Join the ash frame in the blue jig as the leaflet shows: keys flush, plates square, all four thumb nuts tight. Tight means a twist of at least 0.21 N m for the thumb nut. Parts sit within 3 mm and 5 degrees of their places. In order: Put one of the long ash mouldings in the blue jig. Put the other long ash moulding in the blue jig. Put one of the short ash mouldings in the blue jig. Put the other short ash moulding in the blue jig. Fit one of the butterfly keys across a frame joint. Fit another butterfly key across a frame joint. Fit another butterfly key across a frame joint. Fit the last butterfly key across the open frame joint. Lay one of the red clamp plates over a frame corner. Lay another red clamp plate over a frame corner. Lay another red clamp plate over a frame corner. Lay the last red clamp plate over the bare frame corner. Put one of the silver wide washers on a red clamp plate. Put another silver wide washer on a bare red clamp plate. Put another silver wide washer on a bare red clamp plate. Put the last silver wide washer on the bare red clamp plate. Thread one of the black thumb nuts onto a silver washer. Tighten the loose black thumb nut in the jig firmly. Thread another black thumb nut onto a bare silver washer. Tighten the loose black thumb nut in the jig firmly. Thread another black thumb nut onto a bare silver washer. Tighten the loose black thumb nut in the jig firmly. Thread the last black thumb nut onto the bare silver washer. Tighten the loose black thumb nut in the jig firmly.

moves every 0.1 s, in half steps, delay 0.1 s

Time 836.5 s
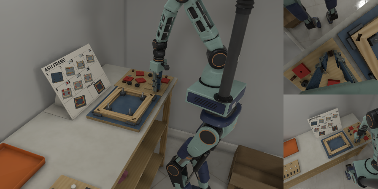C530 R530683593501600500433501425026e550536557

R500500500501500502481
hold
hold
hold
hold
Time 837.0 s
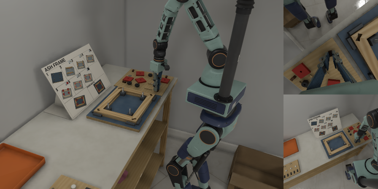C530 R530684593500600500433500425013e550535557

hold
R502486499
R502460499
R498436494499502498500
R493418488499506498500
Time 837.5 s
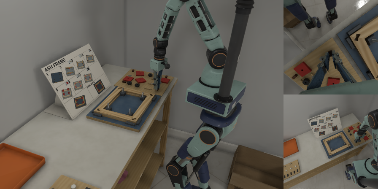C530 R530678593500600500433500425013e556531553

R483426475499514498500
R473456457499526498500
R462482444500534500500e506498456
R459496439500534500500
R464506444500532500500
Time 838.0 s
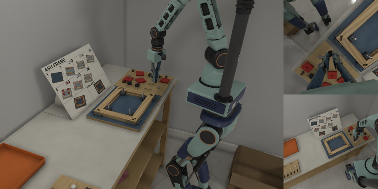C530 R523664582500600501419501441013e564527541

R469514452498528501500
R476524462498522501500
R486534476498514501500
R494532490
hold
